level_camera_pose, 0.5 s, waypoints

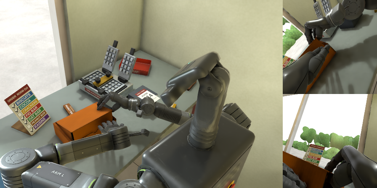R -133 757 815, -83 54 -16, -56 -76 34, 3, tips 12 30 124, 20 47 124, 6 50 125, -13 52 120, -27 49 109. L -47 807 655, -3 99 10, 30 11 -95, 30, tips 56 -104 74, 27 -144 97, 4 -154 102, -19 -144 98, -40 -123 85. Base. Camera 870, 5 63 78, 100 -8 0
R467689454417554484444424534003t500500500i500500500m500500500r500500500l500500500 L488702414497599510530511405030t500500500i500500500m500500500r500500500l500500500 B500500500

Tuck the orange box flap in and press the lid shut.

R467690454418555483443425534000t501521492i500493497m499488493 L473687407499600505508505400030t499500501i500501500m500501499r502500500
